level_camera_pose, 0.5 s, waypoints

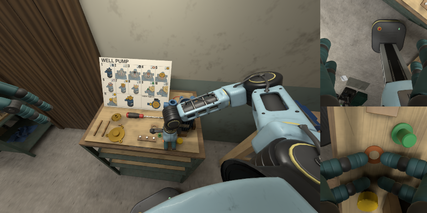R 44 584 265, 0 100 0, -4 0 100, 13, tips 19 -14 110, 19 15 110, -19 13 109, -19 -13 109. L -305 191 124, 0 100 0, 91 0 41, 112, tips 19 66 131, 19 -66 131, -19 -66 131, -19 66 131. Base. Head -24 49. Camera 1396, 0 75 66, 100 0 0
R511646316500600500496500600013t500500500i500500500m500500500r500500500 L424548281500600500591500541112t500500500i500500500m500500500r500500500 B500500500 E500500

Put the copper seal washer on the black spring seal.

R511647316500600500496500600000t500502497i500495496m500492497r500508497
